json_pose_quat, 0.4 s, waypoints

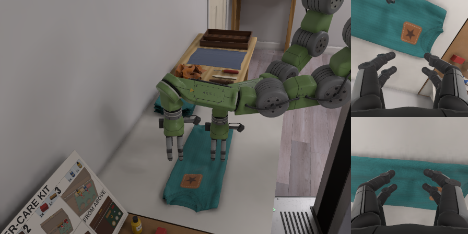R 466 80 71, 0 0 -100, 11 99 0, 60, tips 18 -38 147, 18 38 147, -18 38 146, -18 -38 147. L 625 183 168, 0 0 -100, -5 100 0, 60, tips 18 38 147, 18 -38 147, -18 -38 147, -18 38 147. Base. Camera 538 1052 916, 8 -82 -57, -100 -6 -5
{"right": {"position": [0.466, 0.080, 0.071], "rotation": [0.001, 0.055, 0.999, -0.001], "gripper": 0.060, "thumb": [0.018, -0.038, 0.147], "index": [0.018, 0.038, 0.147], "middle": [-0.018, 0.038, 0.146], "ring": [-0.018, -0.038, 0.147]}, "left": {"position": [0.625, 0.183, 0.168], "rotation": [0.002, 0.027, -1.000, -0.001], "gripper": 0.060, "thumb": [0.018, 0.038, 0.147], "index": [0.018, -0.038, 0.147], "middle": [-0.018, -0.038, 0.147], "ring": [-0.018, 0.038, 0.147]}, "base": [0.000, 0.000, 0.000]}

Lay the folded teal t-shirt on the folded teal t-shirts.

{"right": {"position": [0.465, 0.087, 0.047], "rotation": [-0.001, 0.101, 0.995, -0.001], "middle": [-0.018, 0.038, 0.147]}, "left": {"position": [0.635, 0.176, 0.164], "rotation": [0.000, -0.070, -0.998, 0.001]}}
